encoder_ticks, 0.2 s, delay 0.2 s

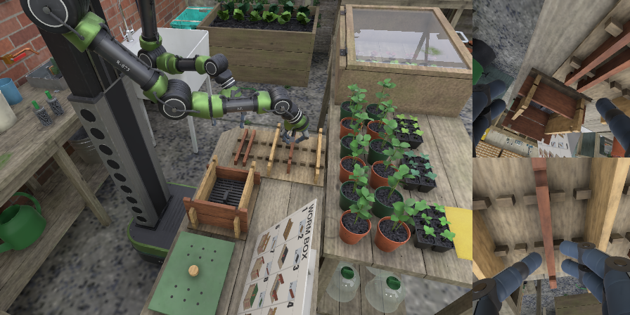R joints -21 30 59 0 -49 -154, 668 43 102, -5 28 -96, -100 -2 5, 20, tips 0 -19 146, 12 18 147, -12 18 147. L joints -15 -19 121 6 -62 -128, 399 42 142, 2 -62 -78, 90 35 -25, 100, tips 0 59 146, 12 -57 147, -12 -58 146. Torso joints 787. Base. Camera 697 -822 864, -21 67 -71, 97 26 -4
1811,2394,2715,2044,1490,297,20,0,-19,146,12,18,147,-12,18,147,1881,1832,3423,2118,1346,591,100,0,59,146,12,-57,147,-12,-58,146,787,0,0,2048

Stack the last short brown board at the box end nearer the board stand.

1814,2417,2621,2050,1553,291,20,0,-19,146,12,18,147,-12,18,147,1881,1832,3423,2118,1346,591,100,0,59,146,12,-58,147,-12,-58,146,787,0,0,2048
